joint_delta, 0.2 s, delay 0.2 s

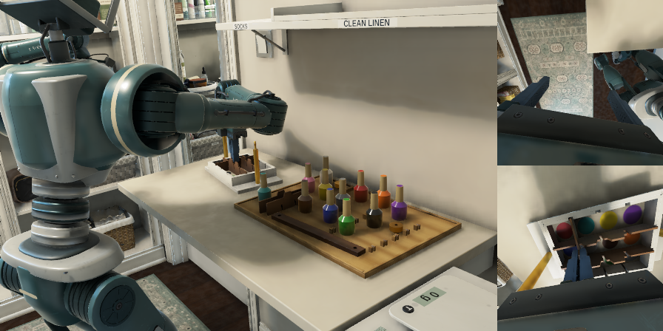R joints 76 17 -77 76 -105 94 88, 526 -65 50, 0 0 -100, -52 -85 0, 2. L joints 145 74 -119 133 -63 98 -162, 290 282 231, 0 0 -100, -64 -77 0, 110. Torso joints 403. Base. Camera -594 -876 483, 78 53 -32, 54 -84 -8

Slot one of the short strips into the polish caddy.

R500500500502500500502516
